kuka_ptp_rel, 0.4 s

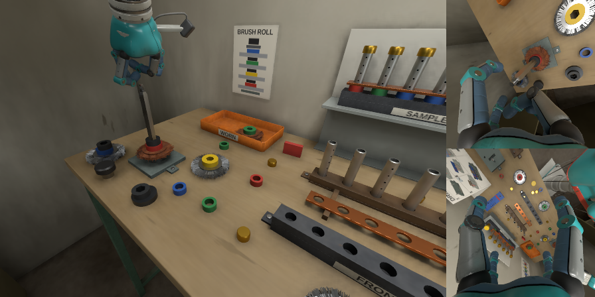R joints 131 73 -84 92 132 -114 -36, 353 -270 558, 0 0 -100, 0 100 0, 126, tips 0 -73 123, 72 0 123, 0 72 123, -72 0 123. L joints 106 75 -116 120 -106 71 -17, 450 382 216, 28 35 -90, 14 -94 -32, 8, tips 0 -23 85, 45 0 123, 0 -45 123, -19 0 91. Torso joints 542. Base. Head 28 31. Camera 155 42 309, 75 40 -52, 47 -88 0

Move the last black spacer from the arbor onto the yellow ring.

R: PTP_REL {A1 0.02, A2 0.07, A3 0.01, A4 0.17, A5 0.04, A6 0.06, A7 0.10}
L: PTP_REL {A1 -12.32, A2 -7.30, A3 -3.96, A4 -4.10, A5 -13.42, A6 -7.67, A7 10.67}
L: GRIP(8.2)
